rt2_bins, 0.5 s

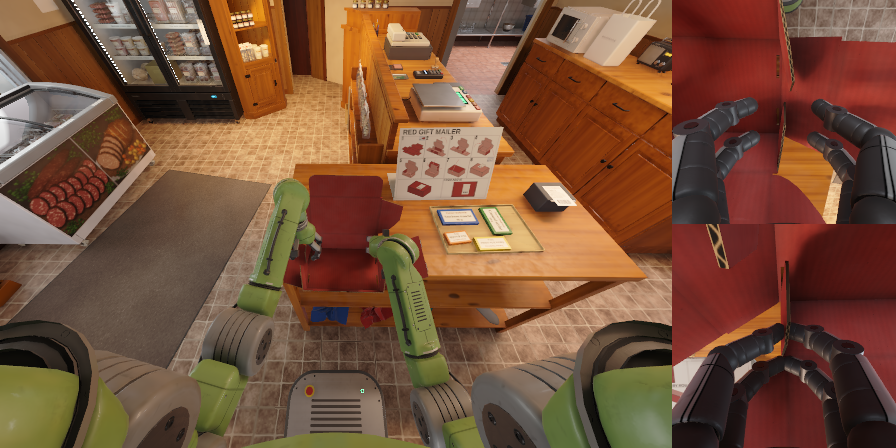R 533 -146 946, 63 -1 -78, 2 100 0, 0, tips 18 -4 146, 18 8 146, -18 5 145, -18 -5 145. L 485 105 969, 0 0 -100, 3 100 0, 50, tips 19 33 146, 18 -33 147, -18 -33 146, -18 33 147. Base. Head 0 52. Camera 107 0 1594, 62 0 -79, 0 -100 0

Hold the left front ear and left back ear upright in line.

0 128 128 128 128 128 128 255 128 120 134 128 138 138 128 139 137 128 118 137 127 130 101 140 136 130 193 128 120 128 128 137 128 128 136 128 128 120 128 128 128 128 128 128
